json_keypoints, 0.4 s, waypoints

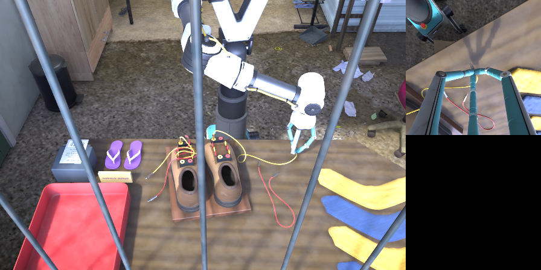R 480 134 840, 0 0 -100, 92 39 0, 1, tips 0 -5 199, 8 5 199, -6 2 199. Base. Camera 1298 -304 1835, -69 8 -72, 14 99 -2
{"arm": {"points": [480.0, 133.7, 960.1, 470.4, 129.4, 840.1, 489.6, 137.7, 840.1], "thumb": [0.0, -4.9, 198.6], "index": [7.9, 5.3, 199.0], "middle": [-5.6, 2.4, 198.5]}, "base": [0.0, 0.0, 0.000]}

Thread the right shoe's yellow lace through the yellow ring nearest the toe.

{"arm": {"points": [479.9, 130.4, 1017.4, 470.2, 127.5, 897.4, 489.2, 133.7, 897.4], "thumb": [0.0, 1.0, 196.4], "index": [-0.8, -0.2, 195.5], "middle": [1.2, -1.0, 195.5]}, "base": [-0.2, 0.0, 0.000]}
